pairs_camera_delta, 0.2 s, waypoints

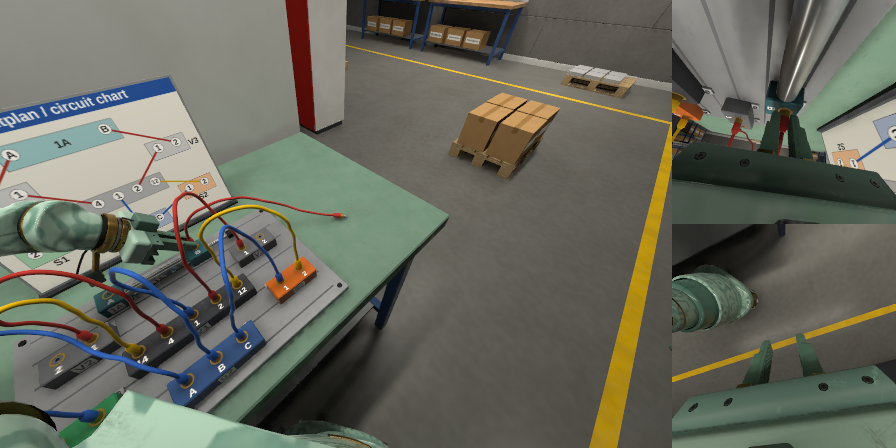R 444 143 299, -1 67 74, 81 -43 40, 34. L -337 44 544, 47 19 86, -69 -53 49, 13. Base. Head 12 47. Camera 495, 0 -68 -74

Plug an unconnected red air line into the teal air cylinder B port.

R: position x=+0 y=+0 z=+0 rotation rx=-0.2 ry=+0.1 rz=-0.2 | L: position x=+0 y=-1 z=+0 rotation rx=+0.5 ry=-0.1 rz=+0.0 grip=+14 | base forward=+0 left=+0 turn_left=+0.0 | head pan=-0.1 tilt=+0.0
